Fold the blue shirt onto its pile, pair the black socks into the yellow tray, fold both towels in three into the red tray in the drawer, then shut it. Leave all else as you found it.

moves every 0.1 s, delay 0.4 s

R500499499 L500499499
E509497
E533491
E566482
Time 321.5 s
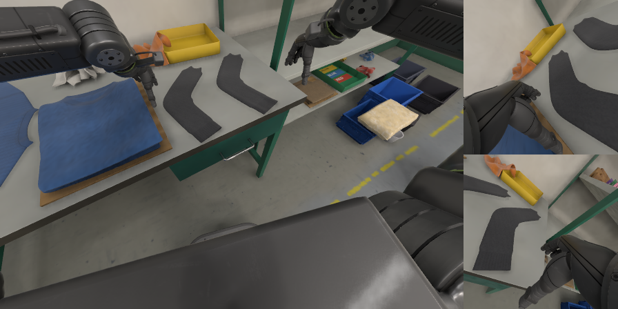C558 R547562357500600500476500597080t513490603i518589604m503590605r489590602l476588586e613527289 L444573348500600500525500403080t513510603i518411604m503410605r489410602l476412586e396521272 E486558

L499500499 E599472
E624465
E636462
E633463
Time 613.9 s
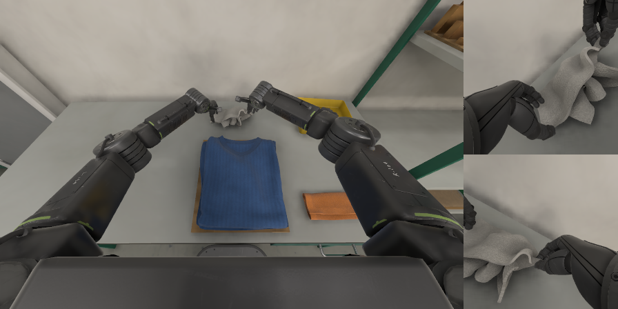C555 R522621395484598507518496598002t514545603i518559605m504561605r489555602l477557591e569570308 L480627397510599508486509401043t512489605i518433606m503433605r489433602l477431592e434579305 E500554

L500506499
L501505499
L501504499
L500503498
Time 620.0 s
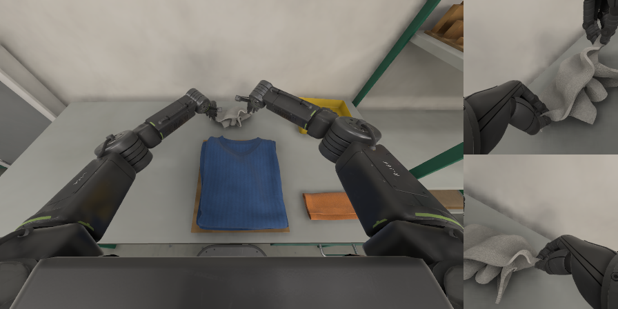C555 R521620395484598507518496598002t514545603i518559605m504561605r489555602l477557591e569570308 L480627397510599507487509401000t513474604i518461604m504461606r489462602l477460591e435579305 E500554

R501492498501496499500 L498481495500497499500
R501491498501497499500 L499481495
R501489498501497499500 L499481495500498500500e495491502
R501488498 L499481494500498500500
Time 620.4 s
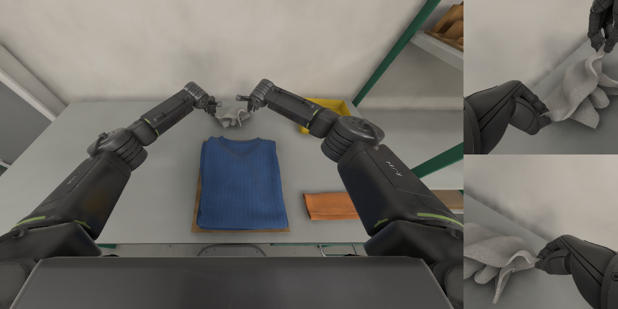C555 R522619395484598508515495599002t514545603i518559605m504561605r489555602l477557591e571569308 L480621396511599508490509401000t513474604i518461604m504461606r489462602l477460591e432577305 E500554

R501487497501498499500 L498481494500498500500
R500487496500498499500 L499481494
R500486495500498499500 L499481494500498500500
R500485494500498499500 L499481494
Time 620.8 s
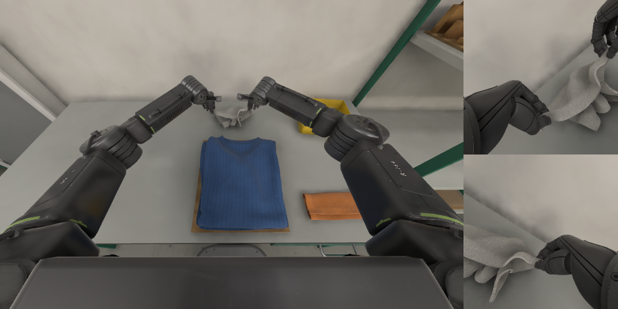C555 R522616395485599508510493599002t514545603i518559605m504561605r489555602l477557591e572568307 L479614395511599508493509401000t513474604i518461604m504461606r489462602l477460591e429575306 E500554

R501484494500498499500 L499482493500498500500
R501482494500498499500 L499482493
R501481493500498499500 L499481493
R500481492500498499500 L499481493500499500500
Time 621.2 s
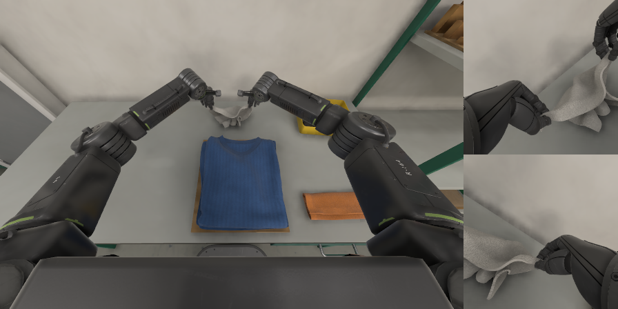C555 R522611394486599508508493599002t514545603i518559605m504561605r489555602l477557591e574567307 L479608393511599508495509401000t513474604i518461604m504461606r489462602l477460591e427572306 E500554

R501480492501498499500 L499481493500498500500
R501479492501498499500e506488500 L499482493
R500478491500498499500 L499482492499498500500
R500477490500498499500 L499481492
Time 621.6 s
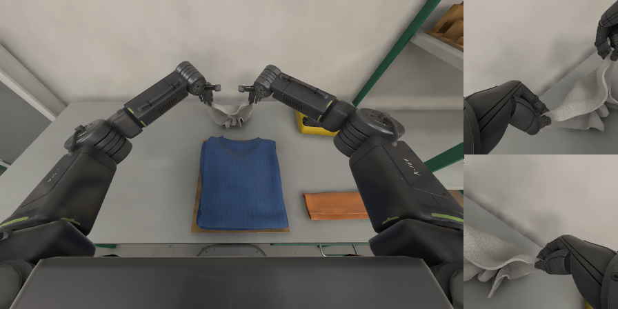C555 R523606393487599508506492600002t514545603i518559605m504561605r489555602l477557591e576564307 L478602391511599509496509400000t513474604i518461604m504461606r489462602l477460591e425570306 E500554

R501476490500498499500 L499481492500498500500
R501476490500498499500 L499482492
R501479491500498499500 L500485493e497489502
R500482493 L500488494500499500500e496488501
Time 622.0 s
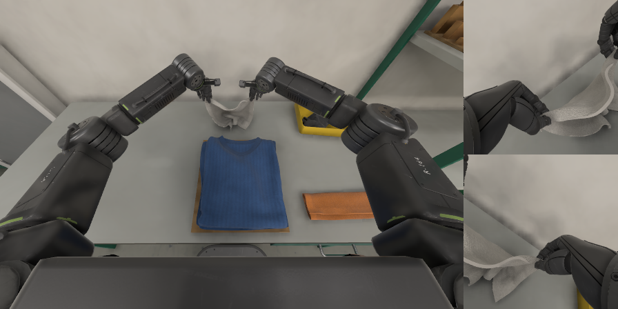C555 R523599390488599509504492600002t514545603i517559605m504561605r489555602l477557591e579561307 L478597389511599508499509400000t513474604i518461604m504461606r489462602l477460591e423569306 E500554

R500489495 L500492496
R500494497
hold
hold
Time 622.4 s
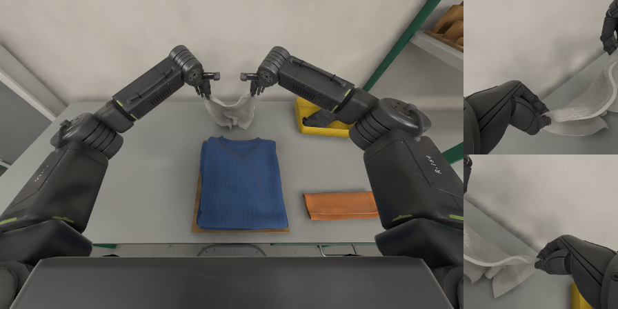C555 R523592387489599509501491600002t514545603i517559605m504561605r489555602l477557591e581558306 L478591387510599509500509400000t513474604i518461604m504461606r489462602l477460591e422566306 E500554

hold
R501497498 L499497498
R502494498501500499500 L498494498501500501500
R503490497502500499500 L497490497502500501500
R504487496503500498500 L496487496503499502500e496491500
R505485495503500498500 L495485496503499502500e495488500
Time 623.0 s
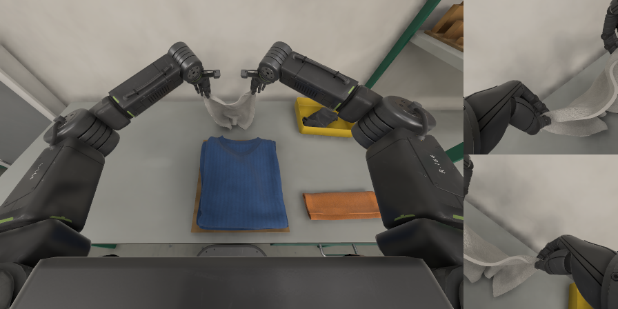C555 R523590387489599509501491600002t514545603i517559605m504561605r489555602l477557591e582556306 L478590387510599509501509400000t513474604i518461604m504461606r489462602l477460591e421563306 E500554

R506485496503500498500 L494485496503499502500e493486499
R505487497 L495487496e494487499
R504490497502500499500 L496490497502500501500e495489499
R502493498 L498493498
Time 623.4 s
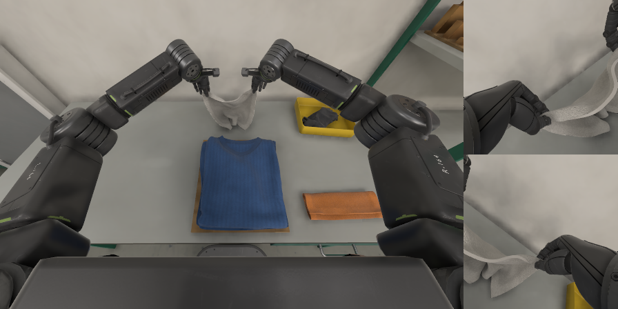C555 R524587386490599510501490599002t514545603i517559605m504561605r489555602l477557591e583555306 L477587386509599511501511401000t513474604i518461604m504461606r489462602l477460591e420562306 E500554

hold
hold
Lm501511494
hold
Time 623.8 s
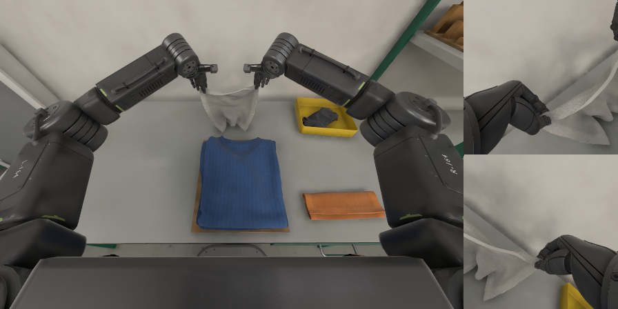C555 R525583386492599513501487599002t514545603i517559605m504561605r489555602l477557591e585554305 L475583386507599513501513401000t513474604i518461604m504461606r489462602l477460591e417558305 E500554

hold
hold
R500497498 L500497498
R500491498e498490501 L500491498e502491501
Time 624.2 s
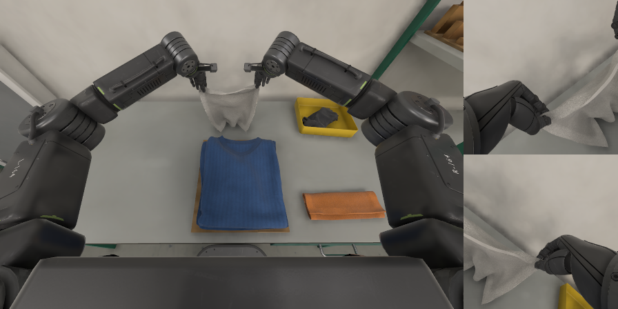C555 R526582385493599514501486599002t514545603i517559605m504561605r489555602l477557591e585553305 L475582385507599514501514401000t513474604i518461604m504461606r489462602l477460591e417557305 E500554

R500483499e498482501 L500483498e502483501
R500475499e498474501 L500475499e502475501
R500469498e497472501 L500469498e502472501
R500465498e497470501 L500465499e503469502
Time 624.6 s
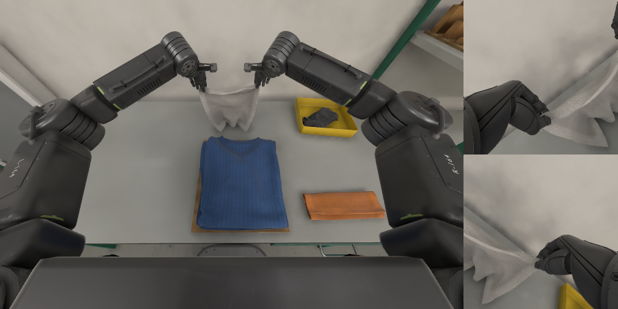C555 R526582385493599514501486599002t514545603i517559605m504561605r489555602l477557591e585553305 L475582385507599514501514401000t513474604i518461604m503461606r489462602l477460591e417557305 E500554

R500465499e497469501 L500465499e503469501
R500468499e497470501 L500468499e502470501
R500470499e498471501 L500470499e502471501
R500471499e498473501 L500472498e502473501
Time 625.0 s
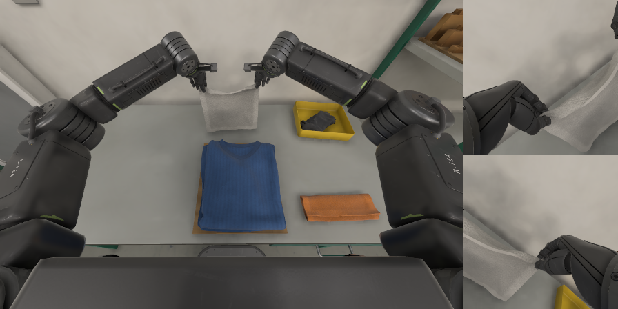C555 R526582385493599514501486599002t514545603i517559605m504561605r489555602l477557591e585553305 L475582385507599514501514401000t513474604i518461604m503461606r489462602l477460591e417557305 E500554

R500471499e498473501 L500472498e502473501
R500472499e498473501 L500472498e502473501
R500472498e498473501 L500472499e502473501
R500475498e498475501 L500474499e502475501
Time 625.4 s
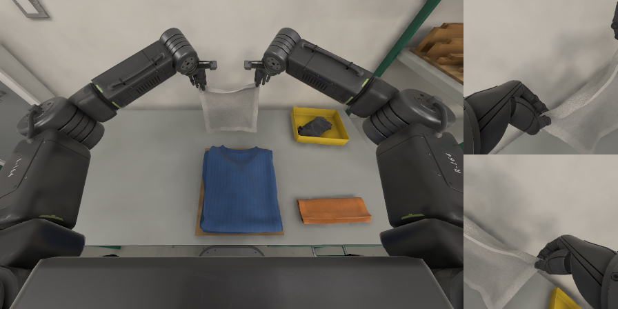C555 R526580385493599514501486599002t514545603i517559605m504561605r489555602l477557591e585552305 L475580385507599514501514401000t513474604i518461604m503461606r489462602l477460591e417556305 E500554

R500476498e498477501 L500476499e502477501
R500480499e498480501 L500480499e502479501
R500485499e498484501 L500486499e502483500
hold
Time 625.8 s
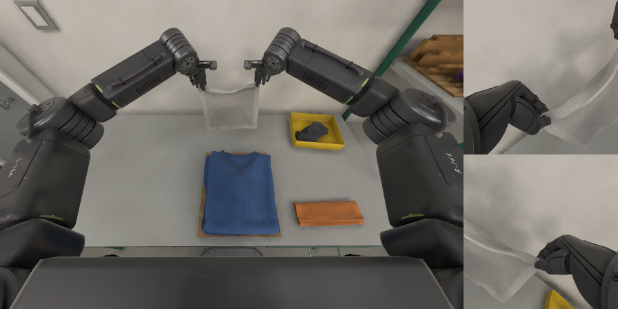C555 R526580385493599514501486599002t514545603i517559605m504561605r489555602l477557591e585552305 L475580385507599514501514401000t513474604i518461604m503461606r489462602l477460591e417556305 E500554

R500497498 L500497498
hold
hold
hold
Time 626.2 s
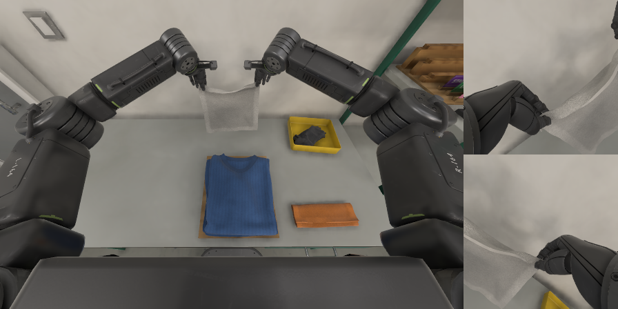C555 R526580385493599514501486599002t514545603i517559605m504561605r489555602l477557591e585551305 L475580385507599514501514401000t513474604i518461604m503461606r489462602l477460591e417555305 E500554

hold
hold
hold
hold
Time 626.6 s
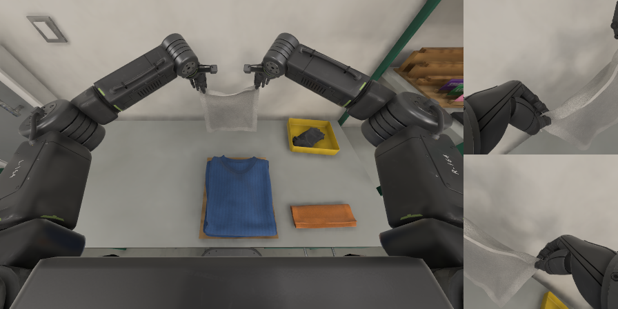C555 R526583385493599514501486599002t514545603i517559605m504561605r489555602l477557591e585554305 L475583385507599514501514401000t513474604i518461604m503461606r489462602l477460591e417557305 E500554

hold
hold
hold
hold
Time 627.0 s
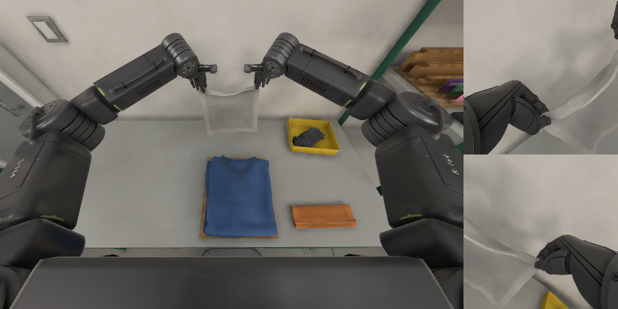C555 R526583385493599514501486599002t514545603i517559605m504561605r489555602l477557591e585554305 L475583385507599514501514401000t513474604i518461604m503461606r489462602l477460591e417557305 E500554

hold
hold
hold
hold
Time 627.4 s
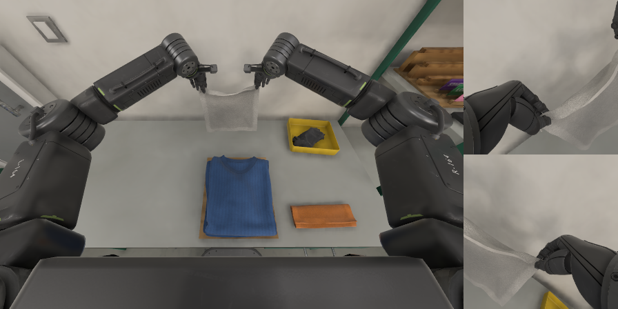C555 R526583385493599514501486599002t514545603i517559605m504561605r489555602l477557591e585554305 L475583385507599514501514401000t513474604i518461604m503461606r489462602l477460591e417557305 E500554

hold
hold
hold
hold
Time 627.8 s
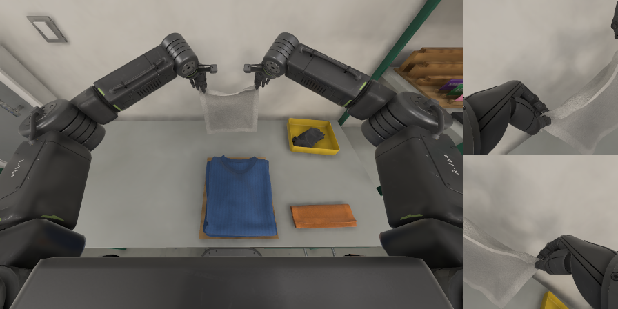C555 R526583385493599514501486599002t514545603i517559605m504561605r489555602l477557591e585554305 L475583385507599514501514401000t513474604i518461604m503461606r489462602l477460591e417557305 E500554

hold
hold
hold
hold
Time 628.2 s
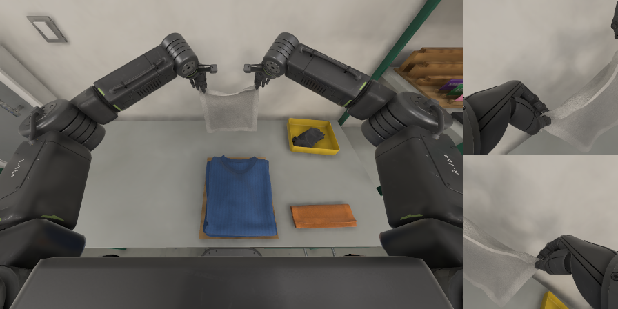C555 R526583385493599514501486599002t514545603i517559605m504561605r489555602l477557591e585554305 L475583385507599514501514401000t513474604i518461604m503461606r489462602l477460591e417557305 E500554

hold
hold
hold
hold
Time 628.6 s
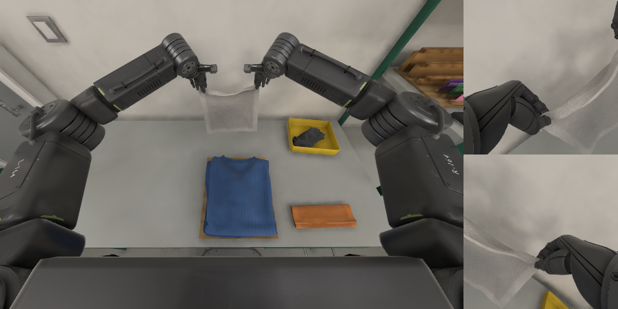C555 R526583385493599514501486599002t514545603i517559605m504561605r489555602l477557591e585554305 L475583385507599514501514401000t513474604i518461604m503461606r489462602l477460591e417557305 E500554

hold
hold
hold
hold
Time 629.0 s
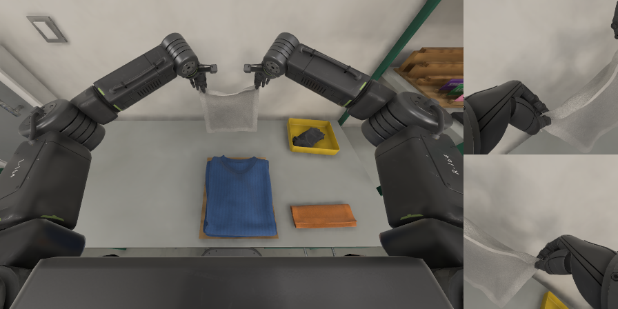C555 R526583385493599514501486599002t514545603i517559605m504561605r489555602l477557591e585554305 L475583385507599514501514401000t513474604i518461604m503461606r489462602l477460591e417557305 E500554

hold
hold
hold
hold
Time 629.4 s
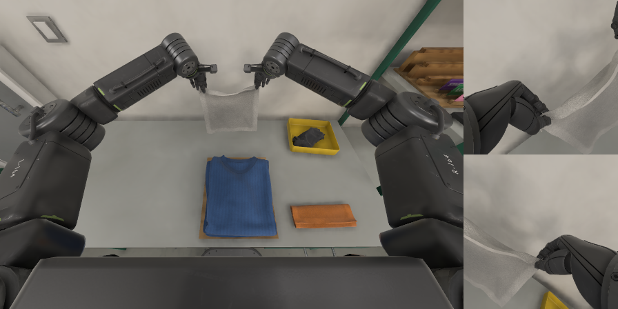C555 R526583385493599514501486599002t514545603i517559605m504561605r489555602l477557591e585554305 L475583385507599514501514401000t513474604i518461604m503461606r489462602l477460591e417557305 E500554

B499495500
B496486500
B492475500
L506497497500500501500 B489465499
L506497497 B486455499
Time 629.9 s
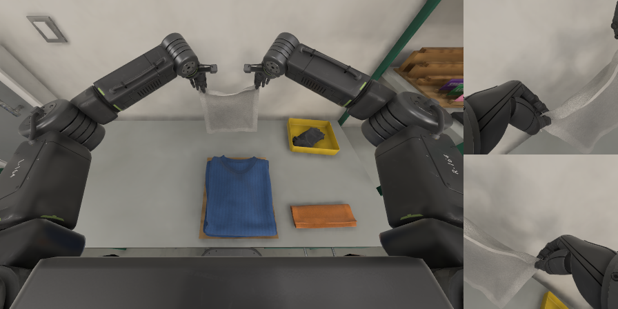C555 R526583385493599514501486599002t514545603i517559605m504561605r489555602l477557591e585554305 L475583385507599514501514401000t513474604i518461604m503461606r489462602l477460591e417557305 E500554

B484448499
B482442500
B481439499
B480437499
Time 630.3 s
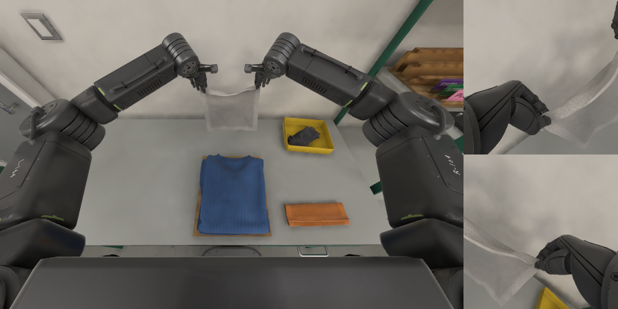C555 R527583385493599514501486599002t514545603i517559605m504561605r489555602l477557591e590554303 L476583385508599514501514401000t513474604i518461604m503461606r489462602l477460591e421557304 E500554

B480436499
B481438499
B482442499
B484447499
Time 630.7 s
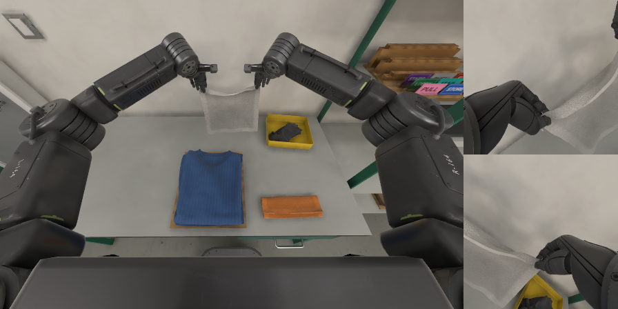C555 R526583385493599514501486599002t514545603i517559605m504561605r489555602l477557591e585554305 L475583385507599514501514401000t513474604i518461604m503461606r489462602l477460591e417557305 E500554

B486454500
B488463500
R497499499500500499500 B491473500
B495483500
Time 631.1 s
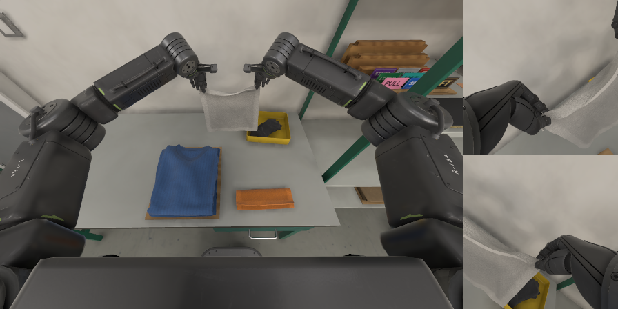C555 R526583385492599514501486599002t514545603i517559605m504561605r489555602l477557591e584554305 L475582385507599514501514401000t513474604i518461604m503461606r489462602l477460591e416557305 E500554

hold
hold
R497500500
hold
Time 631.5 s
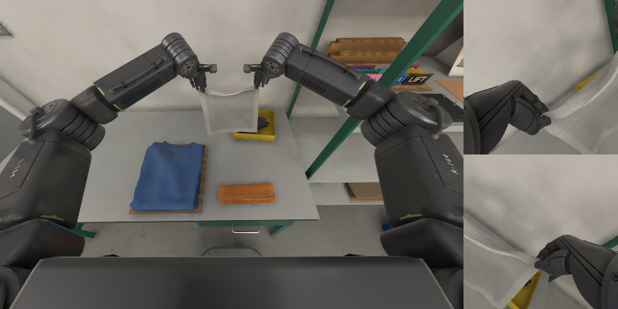C555 R525583385492599514501486599002t514545603i517559605m504561605r489555602l477557591e585554305 L474583386506599514501514401000t513474604i518461604m503461606r489462602l477460591e416557305 E500554

hold
hold
hold
hold
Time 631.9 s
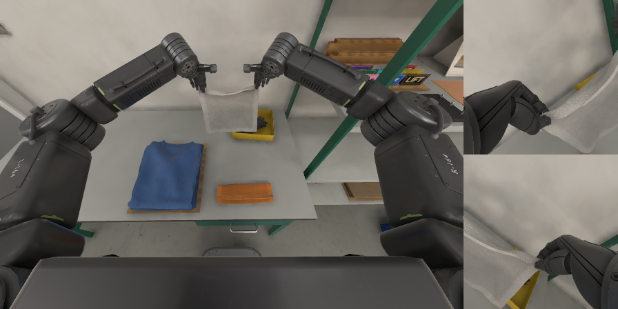C555 R526583385493599514501486599002t514545603i517559605m504561605r489555602l477557591e585554305 L475583386507599514501514401000t513474604i518461604m503461606r489462602l477460591e417557305 E500554

hold
hold
hold
hold
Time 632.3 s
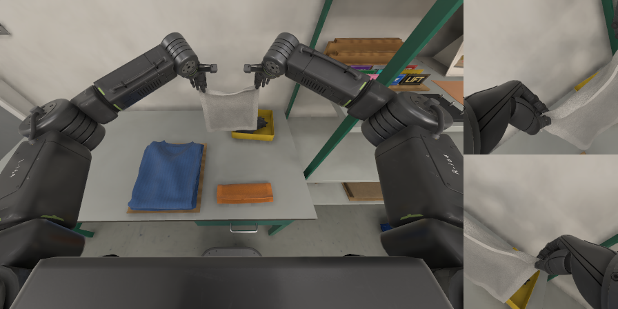C555 R526583385493599514501486599002t514545603i517559605m504561605r489555602l477557591e585554305 L475582385507599514501514401000t513474604i518461604m503461606r489462602l477460591e416557305 E500554

hold
hold
hold
hold
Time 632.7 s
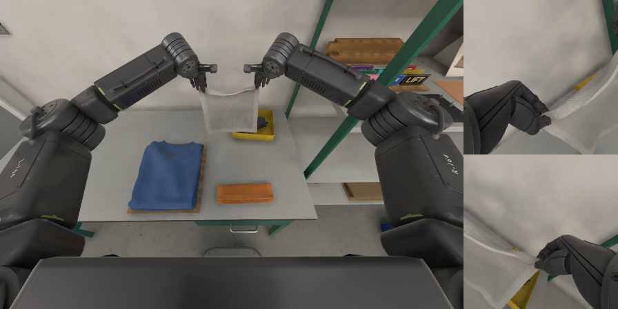C555 R526583385493599514501486599002t514545603i517559605m504561605r489555602l477557591e585554305 L475583385507599514501514401000t513474604i518461604m503461606r489462602l477460591e417557305 E500554

hold
hold
hold
hold
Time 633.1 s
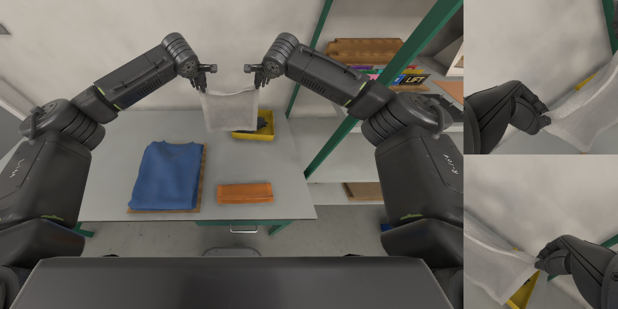C555 R526583385493599514501486599002t514545603i517559605m504561605r489555602l477557591e585554305 L475583385507599514501514401000t513474604i518461604m503461606r489462602l477460591e417557305 E500554

hold
hold
hold
hold
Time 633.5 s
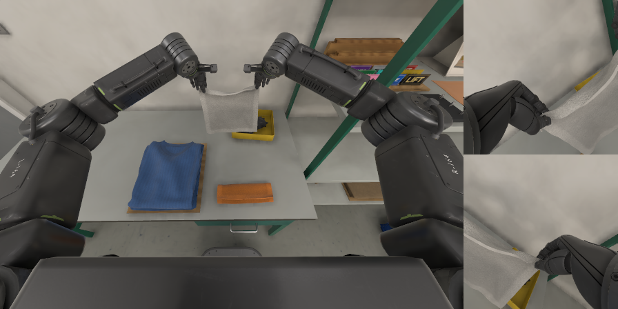C555 R526583385493599514501486599002t514545603i517559605m504561605r489555602l477557591e585554305 L475583385507599514501514401000t513474604i518461604m503461606r489462602l477460591e417557305 E500554

hold
hold
hold
hold
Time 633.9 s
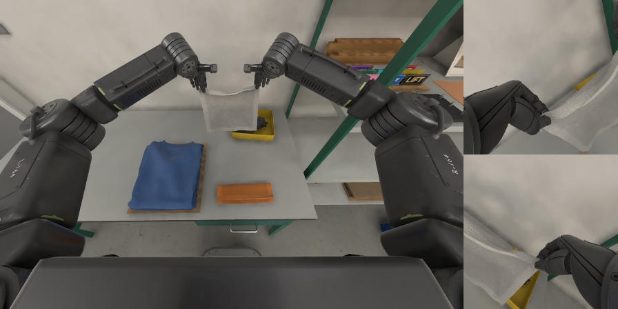C555 R526583385493599514501486599002t514545603i517559605m504561605r489555602l477557591e585554305 L475583385507599514501514401000t513474604i518461604m503461606r489462602l477460591e417557305 E500554

hold
hold
hold
L501500499
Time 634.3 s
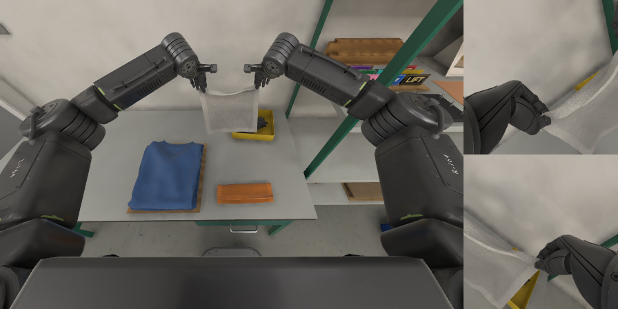C555 R526583385493599514501486599002t514545603i517559605m504561605r489555602l477557591e585554305 L475583385507599514501514401000t513474604i518461604m503461606r489462602l477460591e417557305 E500554

R504502499 L504502499
R509505499 L508505498
R515510499 L514510498
R519514498 L519514498
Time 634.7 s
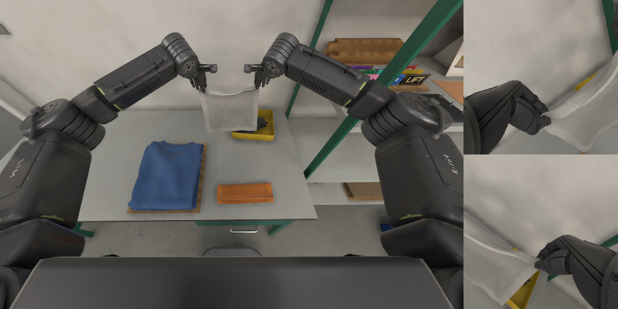C555 R526583385493599514501486599002t514545603i517559605m504561605r489555602l477557591e585554305 L475583385507599514501514401000t513474604i518461604m503461606r489462602l477460591e417557305 E500554

R521517498 L522516499
R521518499500500499500 L521518499500500501500
R519518499 L519519498
R517519499 L517519498
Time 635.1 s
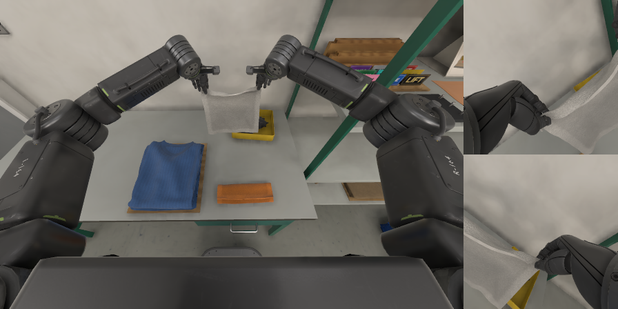C555 R528584385493599514501486599002t514545603i517559605m504561605r489555602l477557591e587555304 L477584385507599514501514401000t513474604i518461604m503461606r489462602l477460591e419558306 E500554

R515519499 L515519498
R513519499 L513519498
R510520498 L510520498
R507520498 L507520498
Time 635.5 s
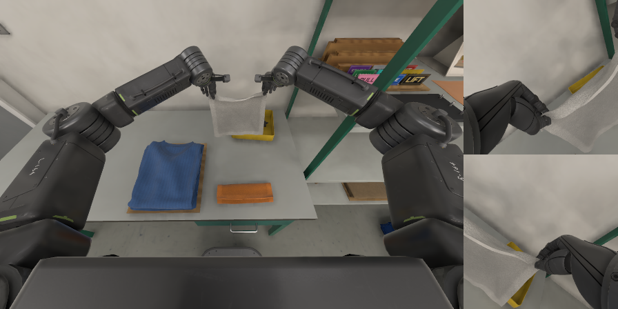C555 R535590385494599514501486599002t514545603i517559605m504561605r489555602l477557591e591558302 L484590385506599514501514401000t513474604i518461604m503461606r489462602l477460591e423561307 E500554

R504521498500500499500 L504521498501499501500
R502521498 L502521497e505508500
R500522497e499509498 L500523496
R500523495e500508498 L500524494500500500500
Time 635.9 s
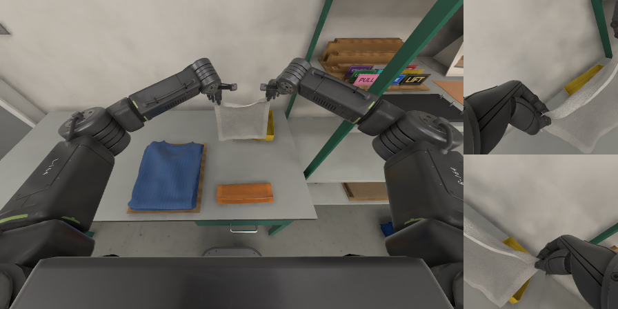C555 R540597385494599514500486599002t514545603i517559605m504561605r489555602l477557591e594561300 L489597385506599514501514401000t513474604i518461604m503461606r489462602l477460591e427564308 E500554

R500524493e501509497 L499524493
R500524491e501510497 L499523492
R499523490 L499522491
R499521490 L500521490
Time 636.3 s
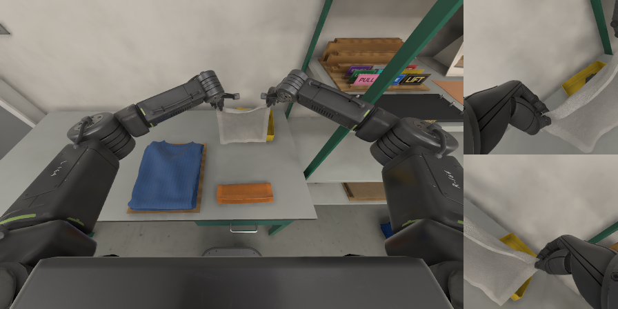C555 R541605385495599514500486599002t514545603i517559605m504561605r489555602l477557591e594564299 L490605385505599514502514401000t513474604i518461604m503461606r489462602l477460591e428567308 E500554

R500519488 L500520488
R500518487 L500519486
R500517484 L500517484
R500517483 L500516483
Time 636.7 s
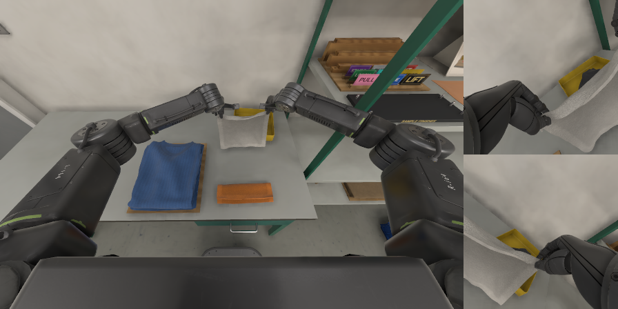C555 R541613383495599514500486599002t514545603i517559605m504561605r489555602l477557591e595567297 L490613383505599514502514401000t513474604i518461604m503461606r489462602l477460591e427571306 E500554

R499516481 L499516482
R500515480 L499516480
R500515479 L499515479
R500515478 L500515478
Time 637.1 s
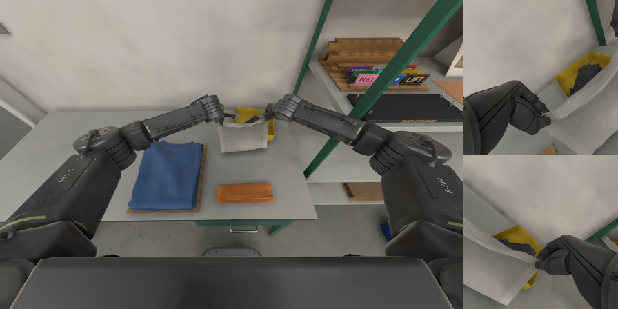C555 R541619380495599514500486599002t514545603i517559605m504561605r489555602l477557591e597571295 L490619379505599514502514401000t513474604i518461604m503461606r489462602l477460591e426575305 E500554

R499515477 L500514478e494507494
R500514477 L500515477e493506494
R500514477 L500514477
R500514478 L500515477
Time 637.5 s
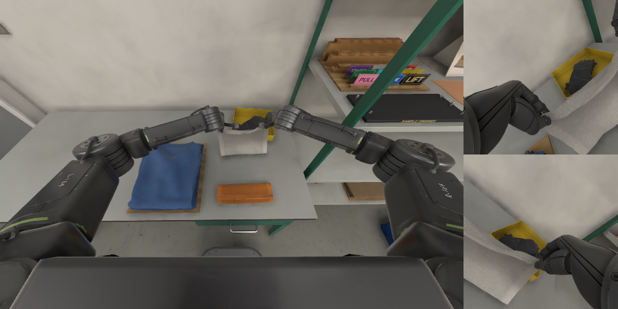C555 R541625373495599514500486599002t514545603i517559605m504561605r489555602l477557591e599574292 L490625373505599514502514401000t513474604i518461604m503461606r489462602l477460591e423579302 E500554

R500515478 L499514478499500500500
R499515479 L500515478
R500515479e505504493 L500515479
R500514480499499500500 L500515479499500500500
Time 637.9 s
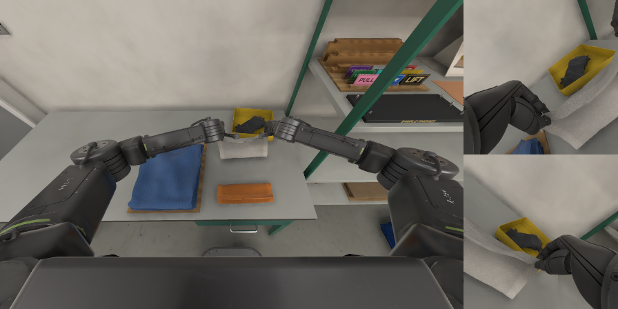C555 R541630367495599514500486599002t514545603i517559605m504561605r489555602l477557591e602576289 L490630366505599514502514401000t513474604i518461604m503461606r489462602l477460591e421582300 E500554

R500515480 L500514480499500500500
R499515479498500500500 L499515480
R500515480 L500515480499500500500
R500514480498500500500 L500515480498500500500
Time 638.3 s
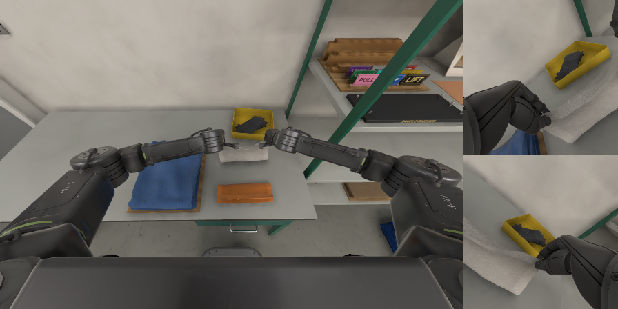C555 R541635359495599514500486599002t514545603i517559605m504561605r489555602l477557591e604579286 L490636358505599514501514401000t513474604i518461604m503461606r489462602l477460591e419585298 E500554

R500514480 L500514480
R500514479 L500514480498500500500e498506495
R500515479499500500500 L499515480e497505495
R500515479 L500514479499500500500
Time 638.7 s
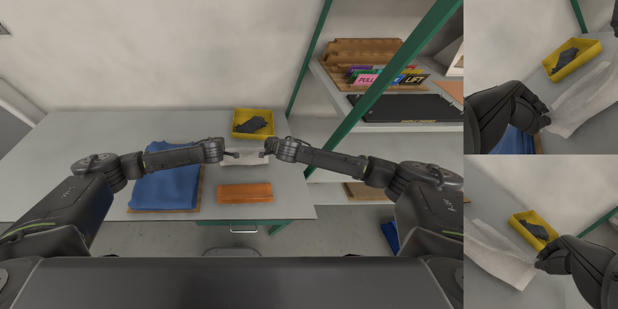C555 R541641352494599512500488599002t514545603i517559605m504561605r489555602l477557591e605581283 L490641352505599513502513401000t513474604i518461604m503461606r489462602l477460591e418588295 E500554

R500514480498500500500 L500515479499500500500
R499514480 L500514480498500500500
R500512483 L499512483
R499509486499500500500 L499509486
